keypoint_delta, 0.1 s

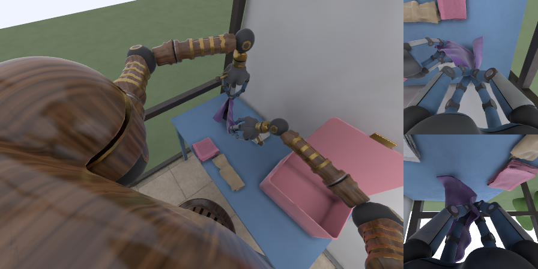R 195 739 499, -53 72 45, -84 -52 -16, 2, tips 0 -9 181, 15 4 180, 2 13 182, -14 -1 180. L 168 576 622, 0 100 -1, -97 0 26, 3, tips 0 9 179, 14 0 179, -1 -13 179, -13 1 178. Base. Head 35 58. Camera 1684, 0 85 53, 100 0 0

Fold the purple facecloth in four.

R514478487510510490517517493t500512493i484497491m497482489r515501492 L505503495504500495496500503t500493496i489500493m501511494r510499494 B500500500 E499500
